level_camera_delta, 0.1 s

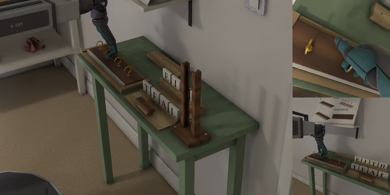R -240 946 1830, -51 85 -15, 83 53 17, 0, tips 65 96 80, 21 82 109, 8 84 116, -13 83 110, -32 71 96. Base. Camera 1006, -2 54 84, 100 4 0

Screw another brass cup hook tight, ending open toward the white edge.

R504504492499479502500t500500500i489523497m511515500r500503500l499505500 B500500500
